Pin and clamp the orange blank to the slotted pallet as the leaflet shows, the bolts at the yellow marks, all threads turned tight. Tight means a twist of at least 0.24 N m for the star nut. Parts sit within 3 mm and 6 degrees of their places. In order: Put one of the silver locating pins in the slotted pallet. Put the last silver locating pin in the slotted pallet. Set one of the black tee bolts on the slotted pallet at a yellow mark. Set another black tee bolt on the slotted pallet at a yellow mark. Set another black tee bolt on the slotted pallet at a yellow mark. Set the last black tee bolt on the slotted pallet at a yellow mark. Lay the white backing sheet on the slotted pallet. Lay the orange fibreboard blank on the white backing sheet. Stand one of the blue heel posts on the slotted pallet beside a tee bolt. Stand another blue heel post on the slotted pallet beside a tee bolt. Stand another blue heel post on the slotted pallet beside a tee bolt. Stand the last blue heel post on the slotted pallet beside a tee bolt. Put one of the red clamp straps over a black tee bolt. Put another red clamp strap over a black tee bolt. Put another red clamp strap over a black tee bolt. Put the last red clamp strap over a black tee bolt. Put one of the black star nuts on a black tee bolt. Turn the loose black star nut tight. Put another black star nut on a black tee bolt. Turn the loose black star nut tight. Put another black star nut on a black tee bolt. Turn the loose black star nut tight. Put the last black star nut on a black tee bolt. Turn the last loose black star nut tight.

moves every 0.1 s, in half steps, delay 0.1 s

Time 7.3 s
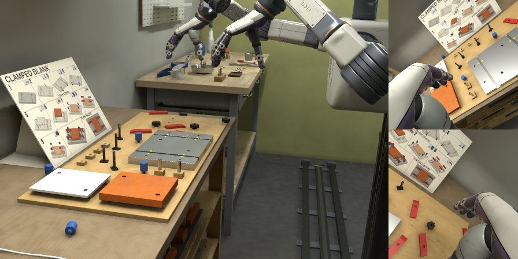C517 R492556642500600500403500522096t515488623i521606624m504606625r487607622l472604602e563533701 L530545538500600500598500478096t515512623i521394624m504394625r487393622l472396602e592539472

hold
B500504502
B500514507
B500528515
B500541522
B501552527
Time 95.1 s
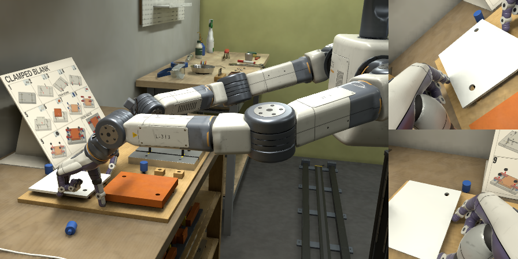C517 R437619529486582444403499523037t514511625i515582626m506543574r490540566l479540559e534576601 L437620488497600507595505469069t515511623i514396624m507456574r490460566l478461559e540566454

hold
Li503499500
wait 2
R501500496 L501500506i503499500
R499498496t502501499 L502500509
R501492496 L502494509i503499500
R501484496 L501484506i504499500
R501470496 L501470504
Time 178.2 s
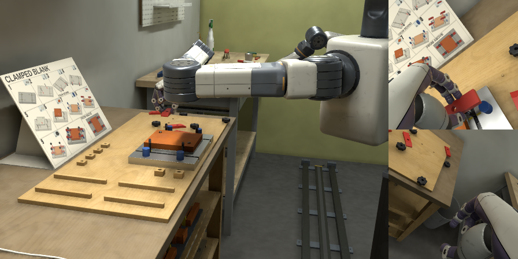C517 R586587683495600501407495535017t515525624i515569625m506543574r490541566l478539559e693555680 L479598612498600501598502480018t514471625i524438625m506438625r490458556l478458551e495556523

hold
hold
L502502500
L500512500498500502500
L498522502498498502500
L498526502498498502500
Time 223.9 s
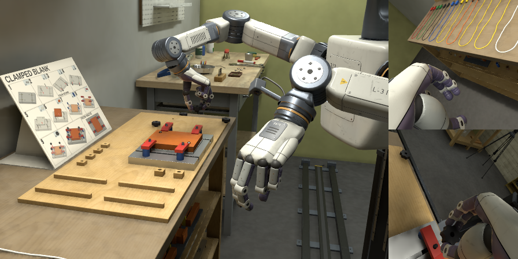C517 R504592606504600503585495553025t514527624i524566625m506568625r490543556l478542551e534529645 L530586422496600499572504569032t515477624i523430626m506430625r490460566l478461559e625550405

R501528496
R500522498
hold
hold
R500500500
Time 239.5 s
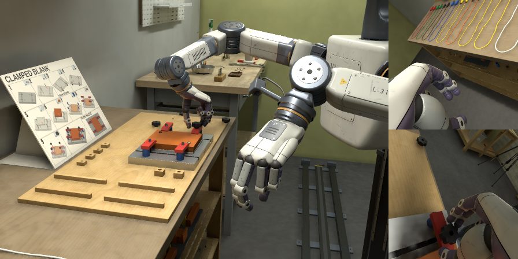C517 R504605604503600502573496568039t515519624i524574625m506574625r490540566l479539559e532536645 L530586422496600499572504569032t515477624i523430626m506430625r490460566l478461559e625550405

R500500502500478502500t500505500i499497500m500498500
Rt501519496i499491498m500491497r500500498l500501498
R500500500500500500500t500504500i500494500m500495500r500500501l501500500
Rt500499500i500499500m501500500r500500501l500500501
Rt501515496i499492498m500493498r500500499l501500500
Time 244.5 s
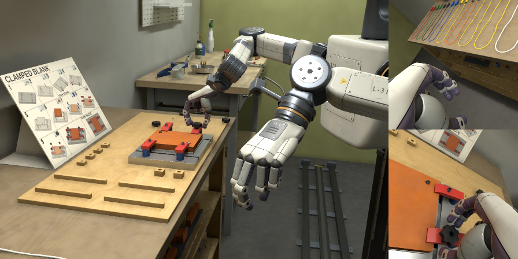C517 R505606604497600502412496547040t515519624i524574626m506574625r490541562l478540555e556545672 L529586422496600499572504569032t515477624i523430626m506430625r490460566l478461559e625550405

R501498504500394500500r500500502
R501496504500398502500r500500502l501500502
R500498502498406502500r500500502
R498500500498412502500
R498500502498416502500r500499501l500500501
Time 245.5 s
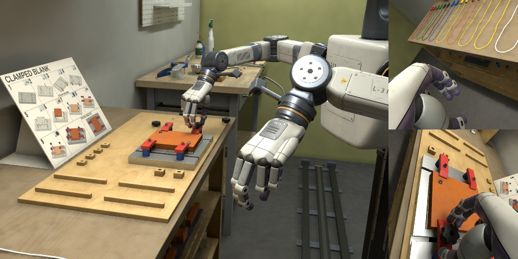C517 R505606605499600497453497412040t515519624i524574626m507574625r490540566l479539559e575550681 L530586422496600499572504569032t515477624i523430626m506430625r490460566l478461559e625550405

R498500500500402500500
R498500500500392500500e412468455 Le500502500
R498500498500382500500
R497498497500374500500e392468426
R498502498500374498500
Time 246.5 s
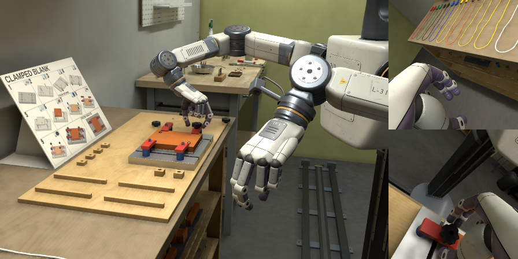C517 R504605605503600499600497497040t515519624i524574626m507574625r490540566l479539560e535541651 L529586422496600499572504569032t515477624i523430626m506430625r490460566l478461559e625550405

R500500498502374500500e475478457
R500500500502394500500e487462468
R500500500504428501500t500501500i500498500m500498500
R500500500502462500500t500511500i500494500m500489500
hold
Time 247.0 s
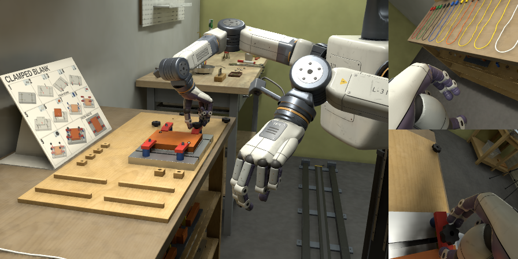C517 R504606604503600503567496574038t515520624i524573626m507573625r490540566l479539560e532536645 L530586422496600499572504569032t515477624i523430626m506430625r490460566l478461559e625550405

R500500502500496502500t500504500i500494500m500494500
Rt500498500m500500499
Rt502517495i499491498m499490496r500500499l500501499
Rt504534488i498485495m499483493r500500497l500500497
Rt504539484i497483494m499481492l501500497
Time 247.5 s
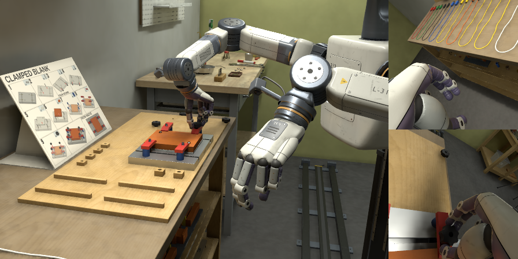C517 R504605604502600502564497576027t515525624i524567626m506567625r490540565l479539559e532536645 L530586422496600499572504569032t515477624i523430626m506430625r490460566l478461559e625550405

Rt503531489i498486496m499485494r500500497l501500497
Ri498486495r500500497l501501497
Rt504529489
Rt503527491i498487496m500486495r500500497l500500498
Rt503525491i498488496m500487495r500501497l500500498
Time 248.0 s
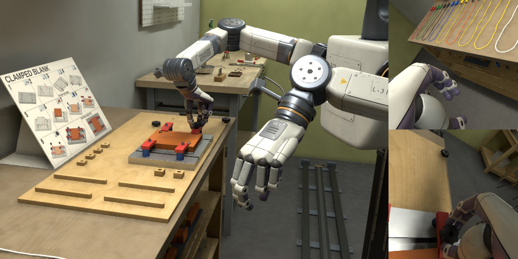C517 R504606604502600502564497576025t514527624i524568625m505566625r490540561l479540554e532536645 L530586422496600499572504569032t515477624i523430626m506430625r490460566l478461559e625550405

R500500500t503525492i498488497l500500498
R500500500500512500500t503524492r500501498l500501498
R500500500500554500500m500488495r500501498e500504502
R500502502500598500500t503523493i499488497l500501499
R498502502500620500500r500501499l500501499e516512528
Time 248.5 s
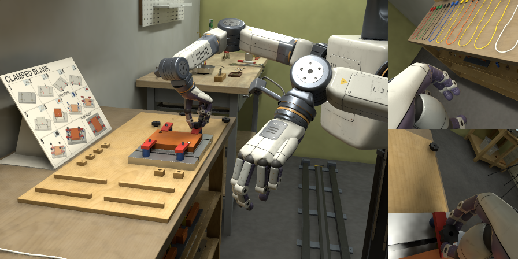C517 R504606604502600502586497550026t515527624i523568625m506567625r490541557l478541552e532537646 L530586422496600499572504569032t515477624i523430626m506430625r490460566l478461559e625550405

R500500502500626500500t503526491i499487496m500486495r500501499
R500500502498626500500t503529489i498485495m500485494
R502500502498626500500t504532488i498484495m499483494r499501499e554514570
R501500504498626500500t504532487i497484495m499483493
R502500502498626500500t504533487e580512580
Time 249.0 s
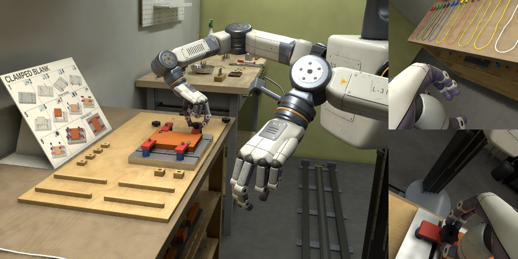C517 R504606605503600499584497446025t514527624i524567625m506567626r490542556l478542551e543541660 L529586422496600499572504569032t515477624i523430626m506430625r490460566l478461559e625550405

R502500502498626502500
R502500502500624502500t504532488
R502500502500622502500
R502500500498618502500t504529489i498485496m499484494
R502500500498606502500
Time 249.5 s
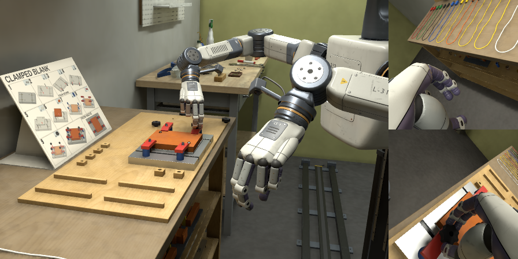C517 R504606605500600497492497400025t514527624i523567625m506567626r489542556l478542551e567547678 L530586422496600499572504569032t515477624i523430626m506430625r490460566l478461559e625550405

R502500498498592502500t504528490i498486496m499485494
R502500498500586502500t504527491
R502500498500582502500t503526491m500486494
R502502498500580500500i499487496
R500502498500578500500
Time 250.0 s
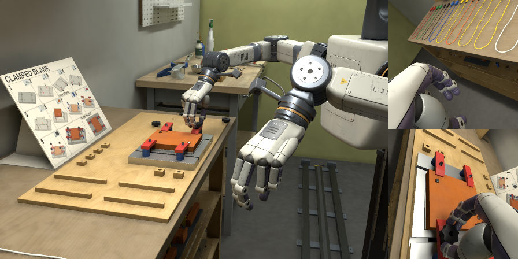C517 R504606605498600498422497438025t515527624i524568625m507567626r489542556l478542551e579551682 L530586422496600499572504569032t515477624i523430626m506430625r490460566l478461559e625550405

R500502498500582500500
R500500500500586500500
R500500500500588500500
R498500498502598500500
R498502498502610500500
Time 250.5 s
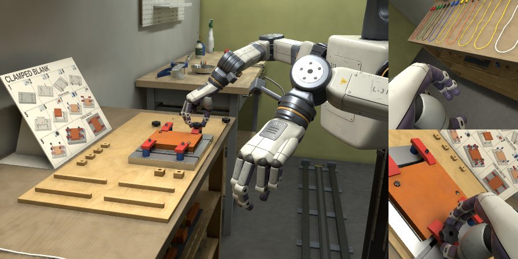C517 R505606605497600499400497502025t514527624i524567625m507567626r489542556l478542551e569549679 L530586422496600499572504569032t515477624i523430626m506430625r490460566l478461559e625550405

R498500498502596500500
R500500498502568500500t504524492i498488496m499487495
R500500500502536500500t502511497i499495498m499494498
R502500500502514498500t500499500i500501500m500501500
Rt500498500i500503500m500503500
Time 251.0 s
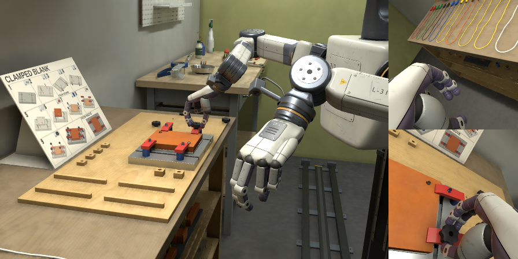C517 R505606605496600501414496551027t514525624i524568625m506567626r489542556l478542551e553545670 L530586422496600499572504569032t515477624i523430626m506430625r490460566l478461559e625550405

Rt500496500i500504500m501505500
Rt500493500i500507500m500507500r500498502l500499501
Rt500494500i500505500r500498506l500499503
Rt501497500i499502500m500502499r500500505
Rt501500500m500500499r500500504l501499506
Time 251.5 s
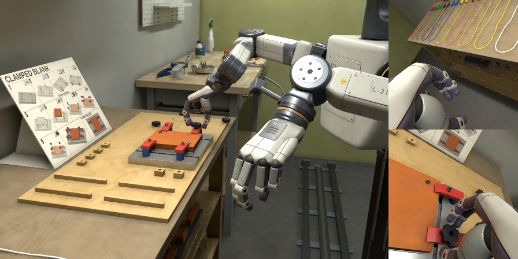C517 R505606605497600502414496551041t514519624i524575625m507575626r490541561l478540554e553545669 L530586422496600499572504569032t515477624i523430626m506430625r490460566l478461559e625550405

R500502500500466500500l501500503
R500502500498420500500t500501500i500499500r500500502l500500503
R502500502500394500500r500500502l500500502
R503498505500396502500
R502498502500402502500r500500502
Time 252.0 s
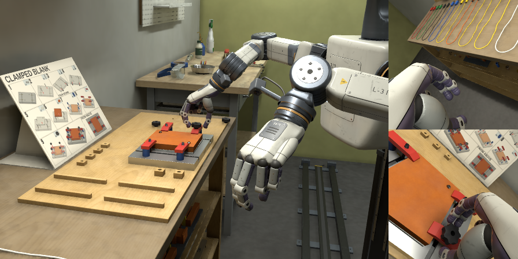C517 R505606605497600501400498492040t515519624i524574625m507574625r490541564l478540558e571550680 L530586422496600499572504569032t515477624i523430626m506430625r490460566l478461559e625550405

R498498500498410502500
R496498501498416502500r500500502l501499501
R497498503498420502500
R497498503498420502500r500499501
R498500502498420500500
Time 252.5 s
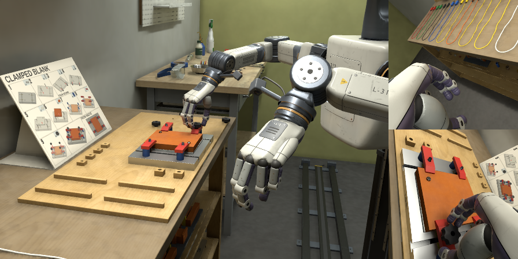C517 R505606605498600498432497427040t515520624i524574625m507574625r490541566l479539560e579552682 L530586422496600499572504569032t515477624i523430626m506430625r490460566l478461559e625550405

R498500500498418500500
R498500500500412500500
R498500500500404500500e434482473
R498500500500394500500
R496500499498384500500e405480448
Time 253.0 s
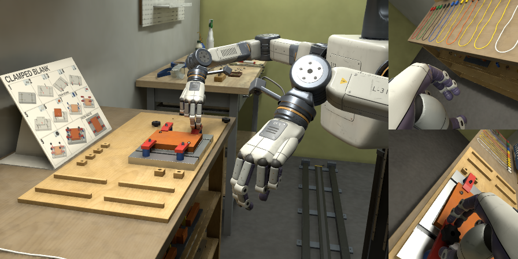C517 R504606605500600497505497400040t515520624i524574625m507574625r490540566l479539560e565549677 L530586422496600499572504569032t515477624i523430626m506430625r490460566l478461559e625549405

R497502497500380500500
R497498497500376500500e400482426
R498500498502374498500
R498500498502374500500
R500500498502376500500e432490427
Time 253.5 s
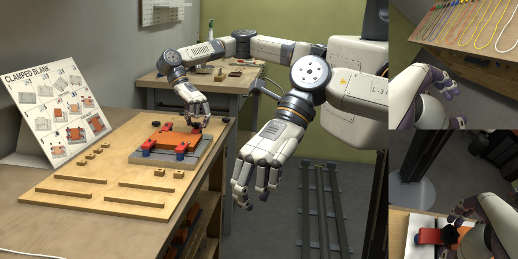C517 R504606605503600497590496456040t515520624i524574625m507574625r490540566l479539560e542546660 L529586422496600499572504569032t515477624i523430626m506430625r490460566l478461559e625550405

R500500498502376500500
R500500498504376501500e456474439
R500502498504374501500e467466447
R500498500504394501500e480456461
R500498500502426500500e491462475
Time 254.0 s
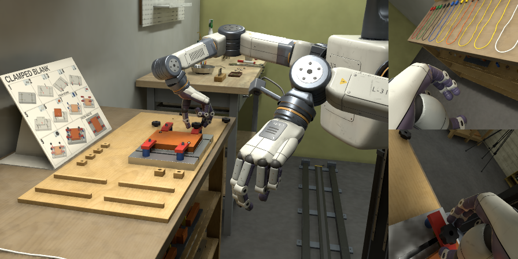C517 R504606604503600501583497555040t515520624i524574625m507574625r490540566l479539560e532539646 L529586422496600499572504569032t515477624i523430626m506430625r490460566l478461559e625550405

R500500502502458500500t500511500i500490500m500489500
Rt501510498i500496499m499496499r500500499l500500499
Rt500503500i500497500m500497500r501500500l500501500
R500500500t500505499i499496499m500497499
Rt502520494i498486497m500488496r500501498l500500499
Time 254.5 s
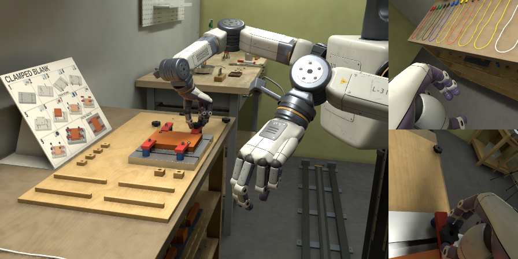C517 R504606604503600503572496570028t515525624i524569625m507568625r491540566l479540559e532537645 L529586422496600499572504569032t515477624i523430626m506430625r490460566l478461559e625550405

Rt504536486i498480494m499482493r500500497l501500497
Rt505541482i497479493m499481492
Ri497479493r500500497
Ri497478493m499481492r500500497l500500498
Ri497478492l500500498
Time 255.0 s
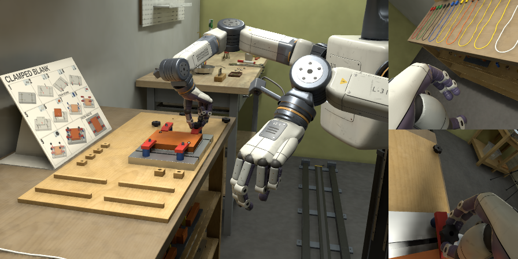C517 R504606604503600503572496570024t515528624i524567625m506567624r490540562l479540556e532537645 L530586422496600499572504569032t515477624i523430626m506430625r490460566l478461559e625550405

Rt505538482r500500497l500500498
R500500500500506500500t504534486i497481494m500484494l500501498
R500500500500546500500t504533487i498482494m500485494r500501497l500501498
R500500500500592502500t504531487l500501498e508514518
R498502502500618502500t504530488i497483495m500485494l500501498
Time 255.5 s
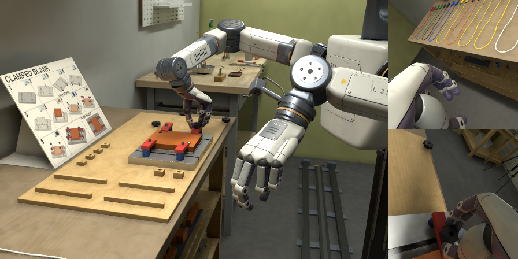C517 R504606604503600502589497545025t514527624i524567625m506567625r491541558l479541553e532538647 L530586422496600499572504569032t515477624i523430626m506430625r490460566l478461559e625550405

R499502504498624500500t504529489i497484495m500486495r499501499e529512545
R500500502498624500500r499501499
R500500502500624500500t504528490i497485495l500501499e558510571
R500500502500624500500t504527490r500501499
R501500504498624502500m499487495e582512580
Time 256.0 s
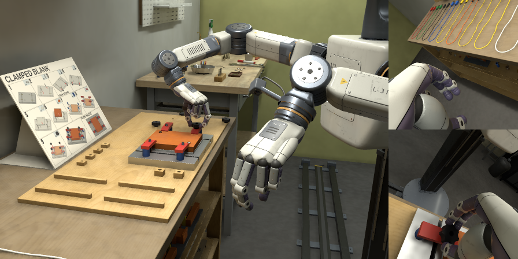C517 R504606605503600499581497442025t514527624i524567625m507567625r490542556l478542551e544541661 L529586422496600499572504569032t515477624i523430626m506430625r490460566l478461559e625550405

R502502502498624502500
R502502502500624502500
R502500502500620502500t504528490i498484495m500486494r500501500
R502500500500614502500t504529489i498483495m500485494
R502500500498604502500
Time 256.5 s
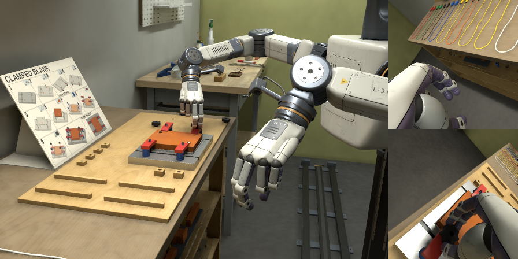C517 R504606605501600498490498400025t514527624i524567625m506567625r490543556l478542551e568547678 L530586422496600499572504569032t515477624i523430626m506430625r490460566l478461559e625550405

R502500500498592502500
R502500498500584502500
R502500498500582502500
R502502498500582502500
R502502498500580500500t505528490i497484495m499486494
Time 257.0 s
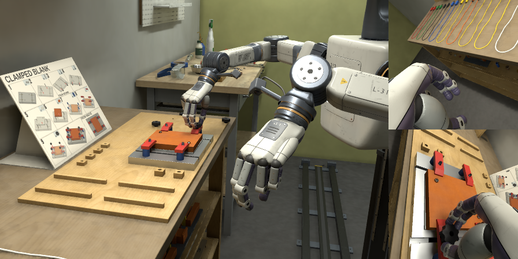C517 R504606605498600498425497435025t514527624i524567625m507567625r490543556l478542551e579552682 L530586422496600499572504569032t515477624i523430626m506430625r490460566l478461559e625550405

R500500498500582500500
R500500498500584500500
R500500500500586500500
R500502500502596500500t504529489
R498502498502610500500
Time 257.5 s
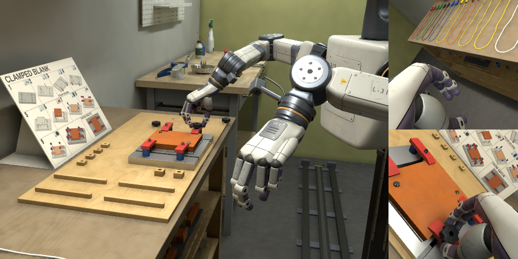C517 R505606605497600499400497504025t515527624i524567625m506567625r490543556l478542551e569549679 L530586422496600499572504569032t515477624i523430626m506430625r490460566l478461559e625550405

R499500496502594500500
R498500498502564500500t504526491i498485496m500488495
R500500500502534498500t501511497i499494498m500495498
Rt500499500i500501500m500501500
Rt500497500i500503500m500503500
